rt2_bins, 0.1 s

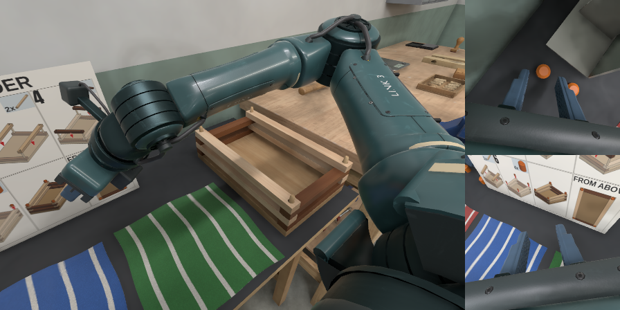R 454 -31 163, 59 45 -67, 61 -79 0, 38. L 629 350 43, 21 -45 -87, -90 -43 1, 38. Base. Head -39 38. Camera 96 -54 425, 61 -50 -61, -63 -78 0

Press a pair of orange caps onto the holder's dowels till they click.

0 128 128 128 128 128 128 166 129 125 123 128 128 128 166 128 128 128 128 128
